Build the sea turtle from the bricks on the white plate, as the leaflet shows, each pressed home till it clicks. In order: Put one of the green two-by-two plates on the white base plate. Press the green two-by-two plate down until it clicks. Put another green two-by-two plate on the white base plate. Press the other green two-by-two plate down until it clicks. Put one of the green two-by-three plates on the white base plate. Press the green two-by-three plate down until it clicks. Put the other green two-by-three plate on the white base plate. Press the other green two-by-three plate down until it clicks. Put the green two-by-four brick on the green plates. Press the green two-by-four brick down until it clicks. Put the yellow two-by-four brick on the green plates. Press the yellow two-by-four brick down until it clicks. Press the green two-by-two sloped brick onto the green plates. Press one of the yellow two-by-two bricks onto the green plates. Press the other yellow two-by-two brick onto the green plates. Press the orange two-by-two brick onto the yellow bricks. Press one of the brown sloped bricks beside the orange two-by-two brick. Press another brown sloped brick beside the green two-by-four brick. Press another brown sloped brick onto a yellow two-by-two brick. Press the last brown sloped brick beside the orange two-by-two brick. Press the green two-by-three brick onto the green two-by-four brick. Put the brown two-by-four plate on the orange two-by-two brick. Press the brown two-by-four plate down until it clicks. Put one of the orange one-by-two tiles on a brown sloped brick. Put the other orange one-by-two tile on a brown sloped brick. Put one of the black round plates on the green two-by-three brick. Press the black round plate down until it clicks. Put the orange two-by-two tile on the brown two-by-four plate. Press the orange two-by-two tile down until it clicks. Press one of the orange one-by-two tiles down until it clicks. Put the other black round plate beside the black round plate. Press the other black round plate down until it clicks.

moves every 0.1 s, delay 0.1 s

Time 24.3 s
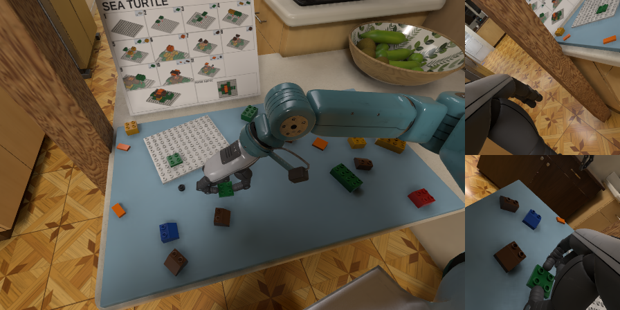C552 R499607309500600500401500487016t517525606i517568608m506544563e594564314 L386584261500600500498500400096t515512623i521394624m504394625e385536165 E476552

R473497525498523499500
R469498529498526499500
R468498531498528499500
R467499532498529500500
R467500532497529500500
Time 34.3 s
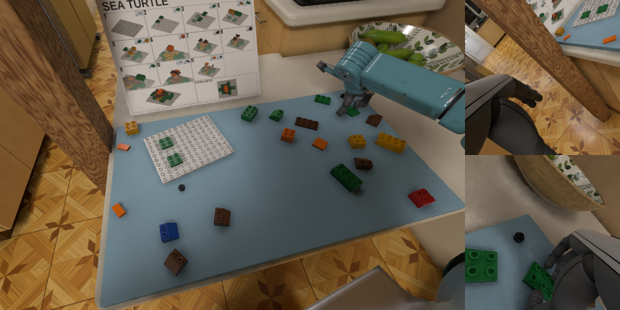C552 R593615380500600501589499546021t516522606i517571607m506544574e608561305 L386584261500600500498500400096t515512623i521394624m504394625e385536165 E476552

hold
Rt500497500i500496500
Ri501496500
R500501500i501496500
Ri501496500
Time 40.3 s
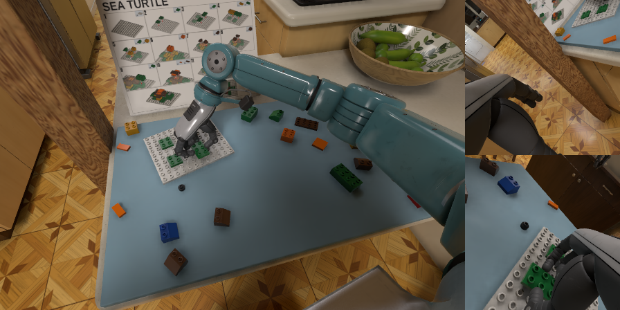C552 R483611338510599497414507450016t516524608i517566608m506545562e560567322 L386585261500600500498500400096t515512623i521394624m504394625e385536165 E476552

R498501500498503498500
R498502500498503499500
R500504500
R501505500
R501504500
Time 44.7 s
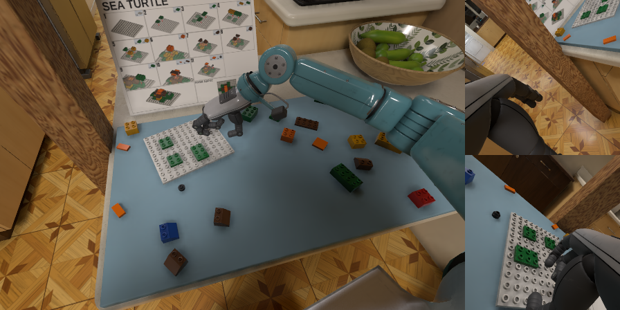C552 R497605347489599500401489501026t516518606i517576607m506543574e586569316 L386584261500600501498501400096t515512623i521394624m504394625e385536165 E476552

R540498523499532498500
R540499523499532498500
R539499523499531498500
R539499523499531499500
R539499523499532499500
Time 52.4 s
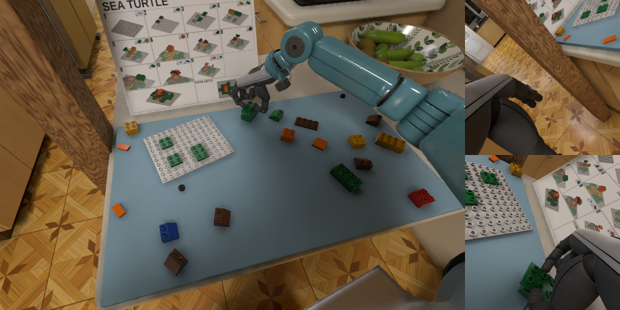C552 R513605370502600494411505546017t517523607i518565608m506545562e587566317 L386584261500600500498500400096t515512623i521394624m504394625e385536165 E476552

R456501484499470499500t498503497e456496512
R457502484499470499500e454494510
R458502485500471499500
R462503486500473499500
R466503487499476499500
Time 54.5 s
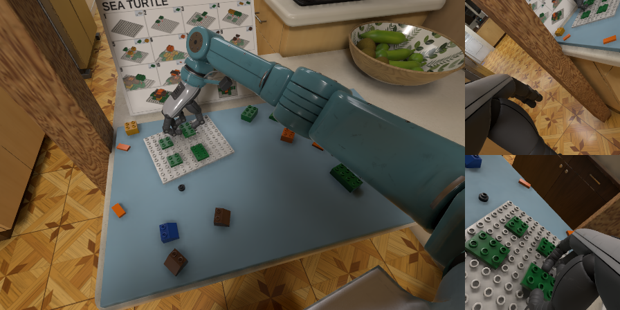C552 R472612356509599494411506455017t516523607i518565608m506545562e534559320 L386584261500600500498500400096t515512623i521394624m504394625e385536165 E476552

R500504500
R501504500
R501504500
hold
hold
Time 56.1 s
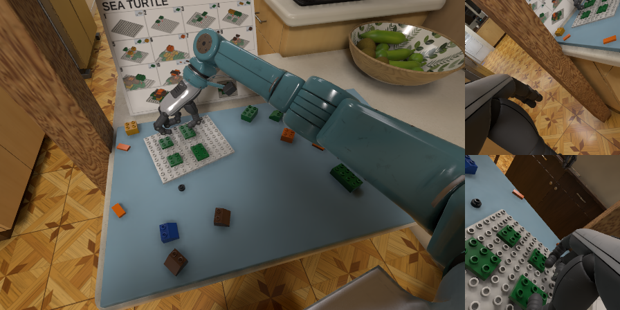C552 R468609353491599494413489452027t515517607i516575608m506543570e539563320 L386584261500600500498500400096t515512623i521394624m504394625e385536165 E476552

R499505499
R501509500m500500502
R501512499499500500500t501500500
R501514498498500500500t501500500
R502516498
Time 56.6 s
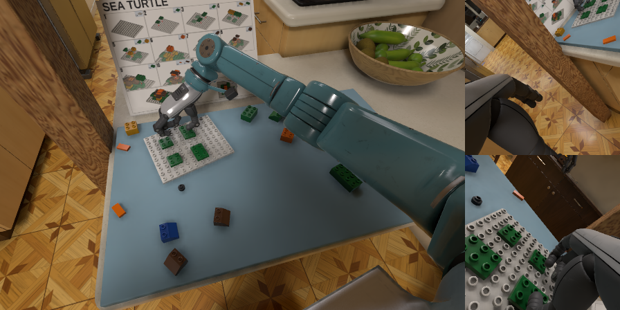C552 R467610354487599494414486451026t516519606i516575607m506543574e540565320 L386584261500600501498501400096t515512623i521394624m504394625e385537165 E476552

R502520498
R502522497498500500500
R502522497
Rt503496502
hold
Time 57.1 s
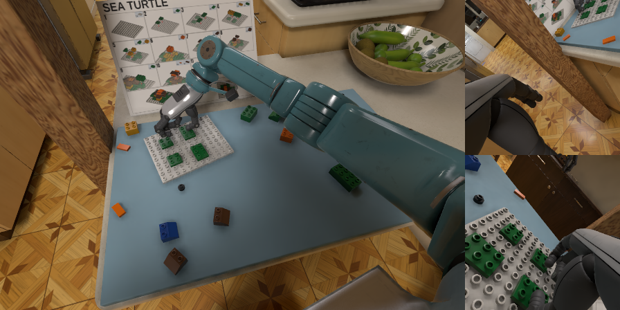C552 R468611354487599495414486451023t515521605i516575607m506543574e540565320 L386585261500600501498501400096t515512623i521394624m504394625e384537165 E476552

Rt503495503
Rt503495503
Rt504494503
R501520497
R500511498497500500500t504494503
R500501499498500500500t504494503
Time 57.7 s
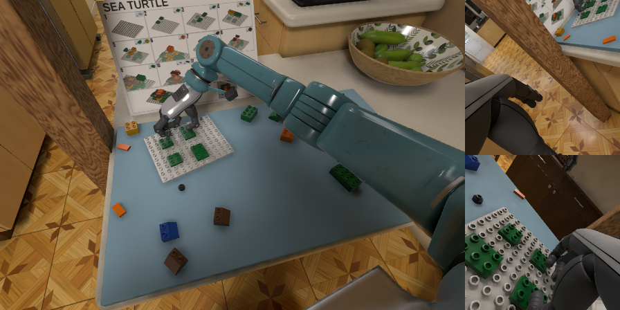C552 R468611354488599495414487451025t515519606i516575607m506543574e540565320 L386585261500600501498501400096t515512623i521394624m504394625e385537165 E476552

R505494498e511499503
R515488495499500501500
R532486490500500500500t499501499
R547490485500500499500t498503498
R556493483500500499500t497504498
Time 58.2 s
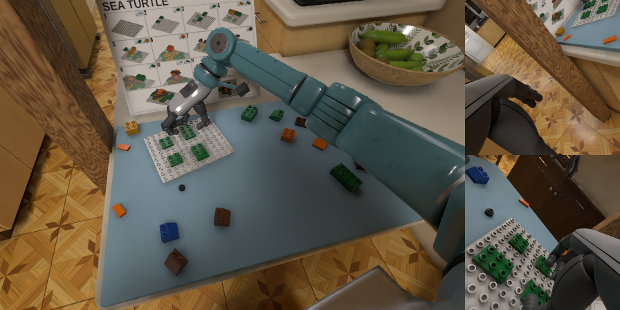C552 R477606350489599495414488451029t518515608i516575607m506543574e550567321 L386584261500600501498501400096t515512623i521394624m504394625e385536165 E476552

R559494482500499498500
R560496481500499498500
R561497481500500498500
R561498481500500498500e559493482
R560498482500499497500
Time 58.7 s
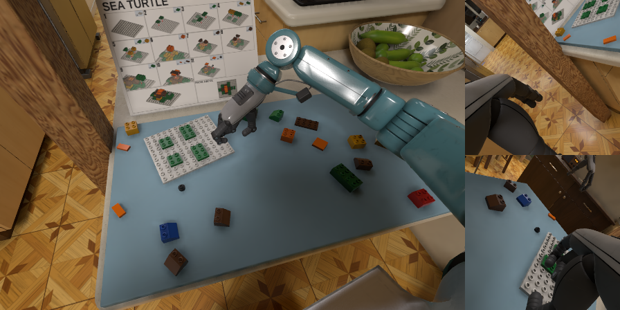C552 R508603341492600497414491450026t516518606i516575607m506543574e583571316 L386584261500600501498501400096t515512623i521394624m504394625e385536165 E476552

R560499482500499497500
R561500481500499498500
R561500481500499498500
R560500482501500498500
R559501482501500498500
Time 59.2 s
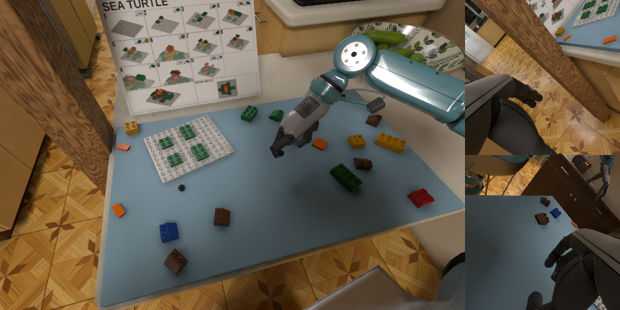C552 R540603331495600498414495449026t516518606i516575607m506543574e611562302 L386584261500600501498501400096t515512623i521394624m504394625e385536165 E476552

R558501482500499498500
R554502484500499498500
R548502486501500498500
R540503488501500498500e507459482
R532504490
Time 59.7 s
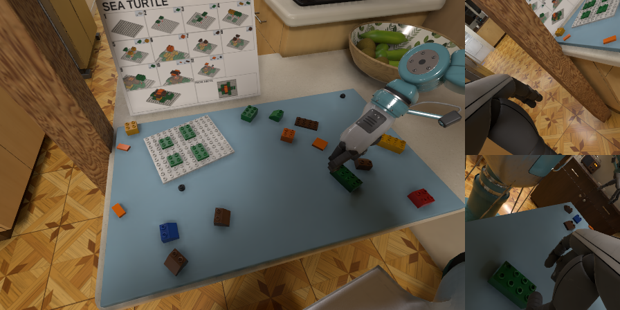C552 R570604321499600500414499449026t516518606i516575607m506543574e628530284 L386585261500600501498501400096t515512623i521394624m504394625e385536165 E476552

R523505493500500499500
R515505495
R508503498
hold
hold
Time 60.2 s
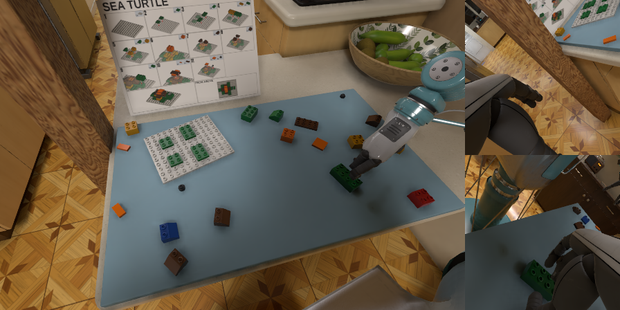C552 R577605319500600500414500449026t516518606i516575607m506543574e629525281 L386585261500600500498500400096t515512623i521394624m504394625e385536165 E476552

hold
R492502500
R485504500500500499500
R482509500
R484514500
R490515500
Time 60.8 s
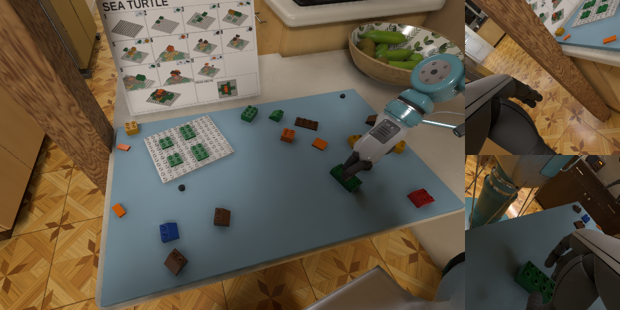C552 R572607319501600500414501449026t516518606i516575607m506543574e628529283 L386585261500600500498500400096t515512623i521394624m504394625e385536165 E476552

R496513500
R499508500
R500503500
hold
hold
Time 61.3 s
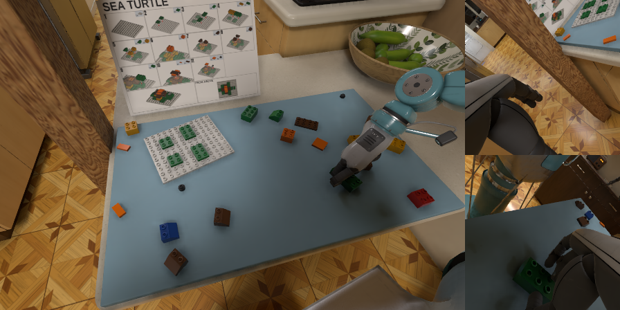C552 R569613319501600500414501449026t516519606i516575607m506543574e628534285 L386585261500600500498500400096t515512623i521394624m504394625e385536165 E476552

hold
Rt500502500i500497500
Rt500504500i500495500
Rt501504500
Ri501495500
Ri501495500
Rt500501500i501495500
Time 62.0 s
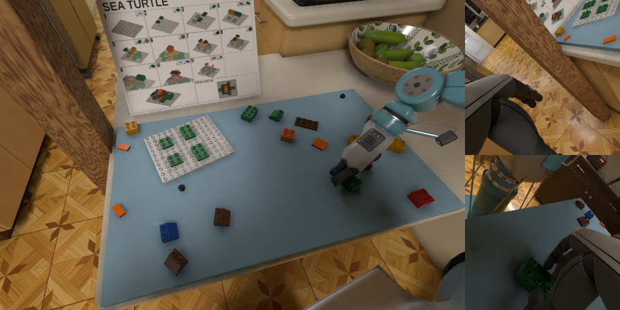C552 R570613319501600500414501449019t517522606i517570607m506543574e628533285 L386585261500600500498500400096t515512623i521394624m504394625e385536165 E476552

Rt500503500i500495500
Rt500500499i500499500
Rt500504498i500497498m500500498
Rt500507498i501494497m500500497
Rt500508498i501493497m500500497
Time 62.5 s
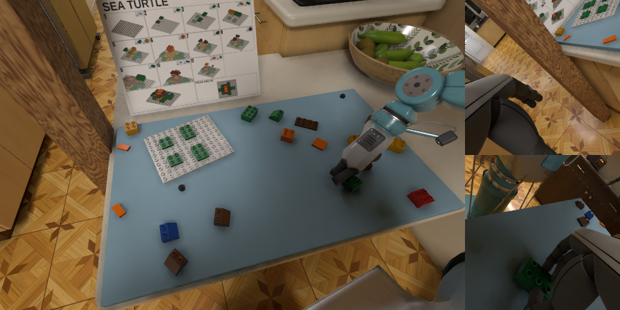C552 R570613319501600500414501449017t517523606i517567608m506543574e628534285 L386585261500600500498500400096t515512623i521394624m504394625e385536165 E476552

R500496500t501508498i502490497m500500497
R500492500i502490496m500500497
R500488500m500500497
R500486500m500500497
R500486500
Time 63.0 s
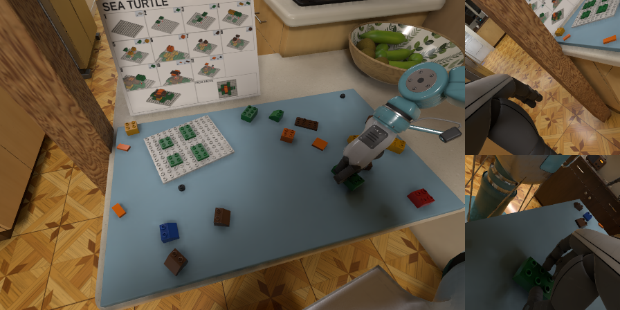C552 R570609319501600500414501449015t518524607i518566608m507543568e628531284 L386585261500600500498500400096t515512623i521394624m504394625e385536165 E476552

R500489500m500500497
R500494500
Rm500500497
hold
hold
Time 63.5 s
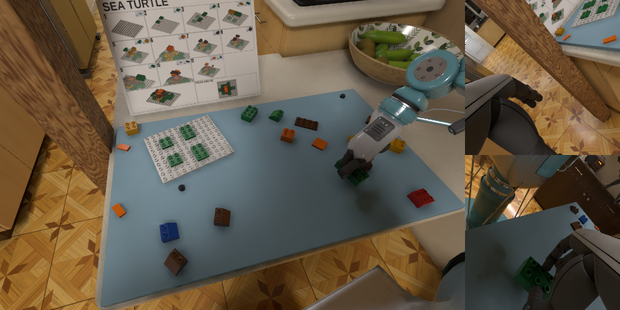C552 R570605319501600500414501449015t518525607i518566608m507543565e628529284 L386585261500600500498500400096t515512623i521394624m504394625e385536165 E476552

R489497504500505500500t499508496m500501499
R477494508500511500500
R462494513500519499500
R451495517500525499500
R444497519500529500500
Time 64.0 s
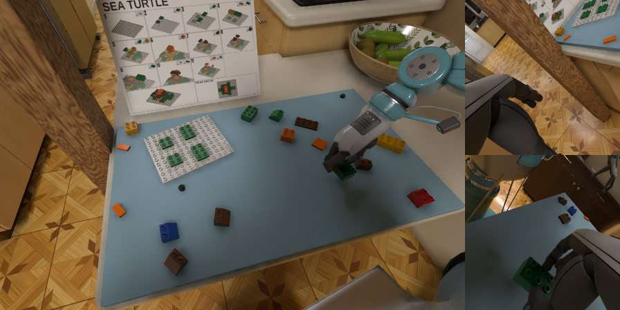C552 R558603323502600500406502467016t517525607i518567608m507544563e627538288 L386585261500600500498500400096t515512623i521394624m504394625e385536165 E476552

R441498520500531500500
R439498520501531499500
R438499521501531499500
R438499521501532500500
R439500521501532500500
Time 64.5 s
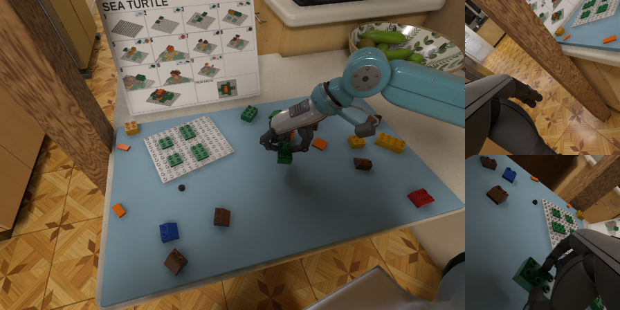C552 R530602333503600499401503516016t517525607i518567608m507544563e615560299 L386585261500600500498500400096t515512623i521394624m504394625e385536165 E476552

R441501521501531499500
R442502520500530499500
R447503518500528499500
R452503516501525499500
R459504514501521499500
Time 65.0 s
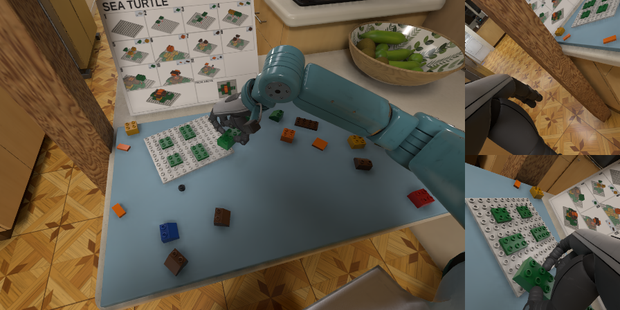C552 R500603343503600496424505565016t517525607i518567608m507544563e584576313 L386585261500600500498500400096t515512623i521394624m504394625e385536165 E476552

R465505512501518500500
R472507510501515500500
R479508508500511499500
R488509504500506499500
R496509501
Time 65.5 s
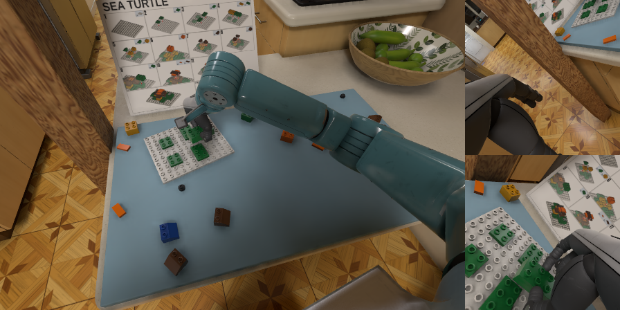C552 R482605349503600496448505585016t517525607i518567608m507544563e562579316 L386585261500600500498500400096t515512623i521394624m504394625e385536165 E476552

R500507500
hold
R500501500
hold
hold
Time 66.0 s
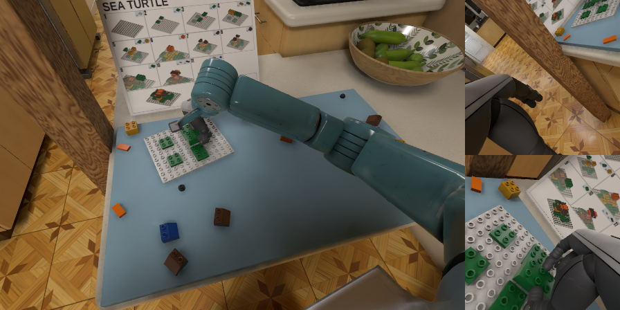C552 R481608350503600496449505586016t517525607i518567608m507544563e561580315 L386585261500600500498500400096t515512623i521394624m504394625e385536165 E476552

hold
R501500500501502501500
R501501500501503502500
R500502500
R500503499
R500503499
R500503500
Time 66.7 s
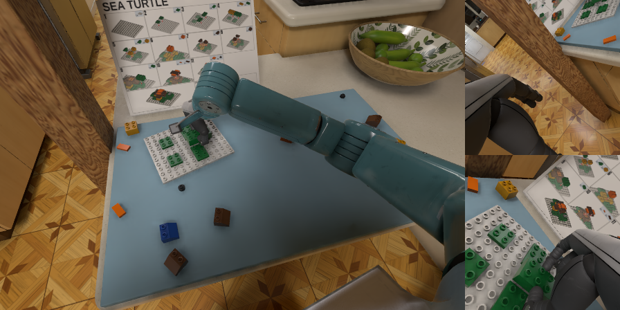C552 R481609350501600497452503587016t517525607i518567608m507544563e562581314 L386585261500600500498500400096t515512623i521394624m504394625e385536165 E476552

R500504500
R500504499
R500503500
R500503500
hold
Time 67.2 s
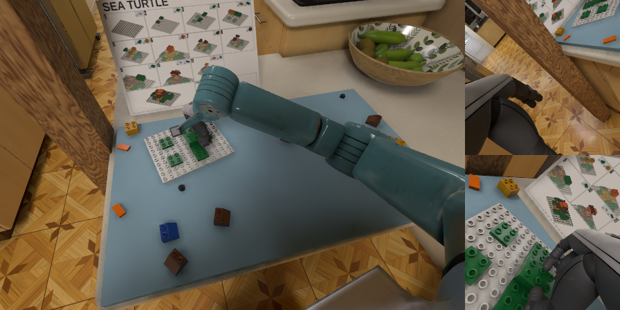C552 R481610350501600497452503587016t517525607i518567608m507544563e562581314 L386585261500600500498500400096t515512623i521394624m504394625e385536165 E476552

hold
R500501500t500504498i501495498
R500500500t500500501i500499500
R500499500t500499500i500501500
R500498500t500498500i500502500
R500493500t500497500i500502500
R500487502502500501500t500497500i500503500
R497488506506500503500t499494500i499507500m500499504e504496503
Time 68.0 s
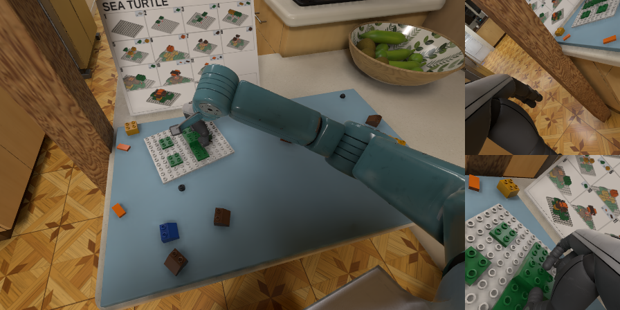C552 R481609350501600497452503588019t517523607i518569608m507544563e561581314 L386585261500600500498500400096t515512623i521394624m504394625e385536165 E476552

R495494510510499505500t499496499m500500506
R495500510511499505500m500500507
R497503508508500504500m500500506
R499505504504500503500m500500505
R500506501m500500504
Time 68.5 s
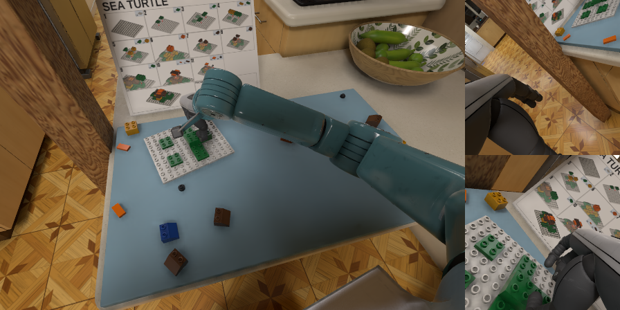C552 R479606354494599511451487586027t516518606i517576608m507544570e564581314 L386585261500600500498500400096t515512623i521394624m504394625e385536165 E476552

R501508500t501500500
R501511499500500499500
R502515499
R502518499
R502521500501500499500t500499501
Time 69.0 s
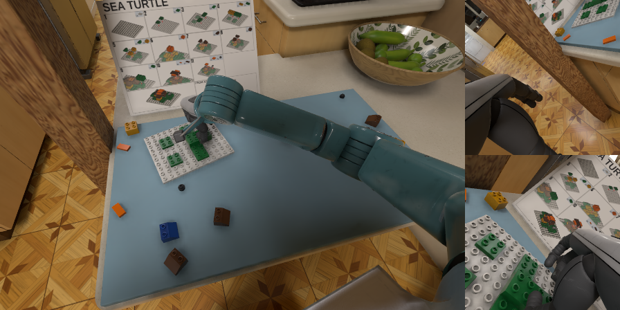C552 R479608354493599512451486586026t517519606i517576608m507544574e564582314 L386585261500600501498501400096t515512623i521394624m504394625e385537165 E476552

R502523500501500498500
R502524500
Rt500497502
R501523501t499496503
Rt499495503
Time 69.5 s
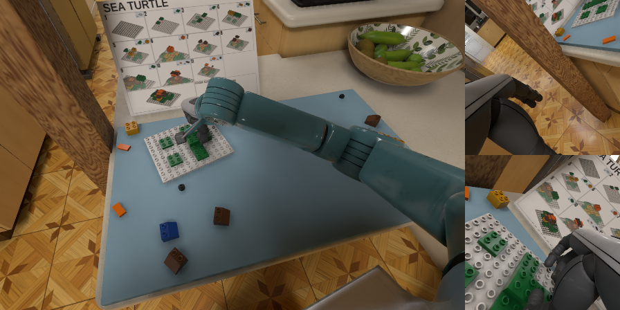C552 R479608354493599512450486586024t517521605i517576608m507544574e565583314 L386585261500600501498501400096t515512623i521394624m504394625e384537166 E476552

Rt499494503
hold
Rt499494503
R501526499t499494503
R500527498t499494503
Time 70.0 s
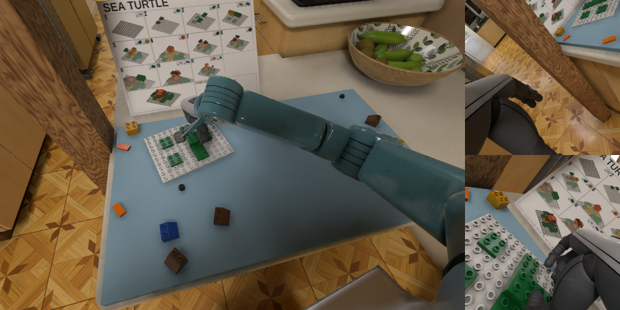C552 R479608354493599512451486586025t516520606i517576608m507544574e564582314 L386585261500600501498501400096t515512623i521394624m504394625e385537166 E476552

R502528498t500493504
R504529500
R505528501t502492504
R505528503t501491504
Rt501490504
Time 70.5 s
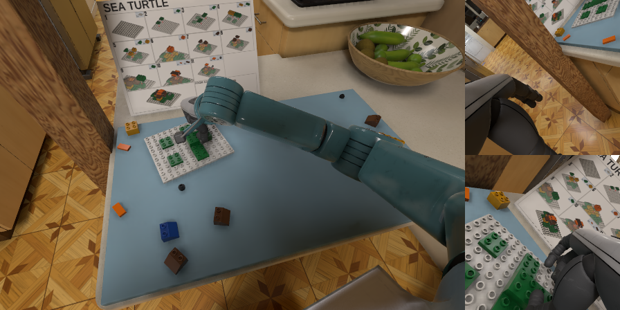C552 R479608354493599512450486586024t516521606i517576608m507544574e564583314 L386585261500600501498501400096t515512623i521394624m504394625e384537166 E476552

R502528501t500490504
hold
R502529499
Rt499490503
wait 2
R501514501501501499500
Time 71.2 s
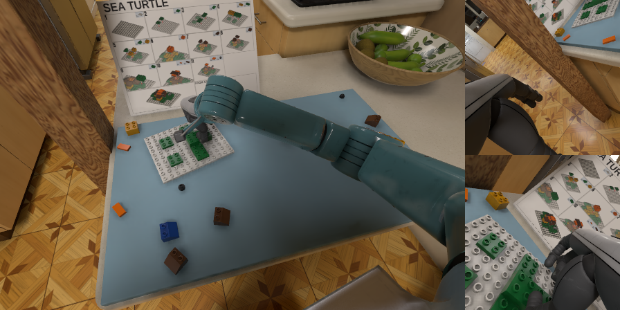C552 R479608355493599512451486586026t516519607i517576608m507544574e564582314 L386585261500600501498501400096t515512623i521394624m504394625e384537166 E476552

R500500503500501500500
R498495504t499490502e499496503
R497493504
R496497506t500500499
R495504506t500507498
